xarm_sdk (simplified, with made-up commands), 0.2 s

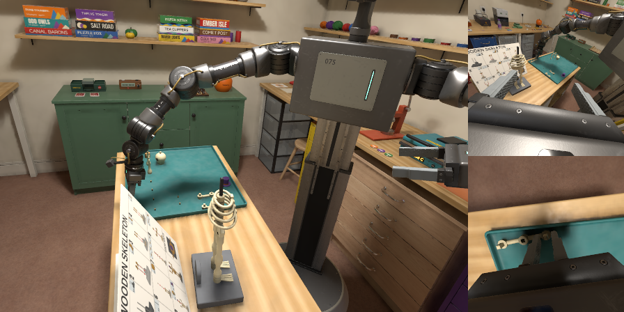R 497 -664 42, 13 -10 -99, -62 -78 0, 22. L 526 183 467, -13 -95 -28, -99 13 0, 110. Base. Camera 1179 77 726, -81 -36 -45, -44 89 8
right.set_servo_cartesian([497.2, -664.5, 41.6, -179.8, -9.7, -38.6])
right.set_gripper_position(171)
left.set_servo_cartesian([526.1, 182.9, 467.2, 179.1, -74.0, -96.6])
left.set_gripper_position(850)
base.move(0.0, 0.0, 0.0)

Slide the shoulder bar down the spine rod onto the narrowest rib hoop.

right.set_servo_cartesian([497.3, -664.5, 33.4, -179.7, -9.9, -38.6])
left.set_servo_cartesian([526.2, 183.0, 467.2, 179.1, -74.0, -96.7])
base.move(0.0, -0.2, 0.0)
